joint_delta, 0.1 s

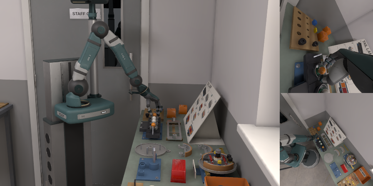R joints -65 16 135 -10 -26, 251 408 66, 28 -4 -96, 7 100 -2, 32, tips 15 23 124, 24 71 125, 7 70 125. Torso joints 644. Base. Camera 1625 -811 627, -76 61 -23, 62 78 1

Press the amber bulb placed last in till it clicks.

R500477497526500499t500500500i500499500m500501500 B500500500
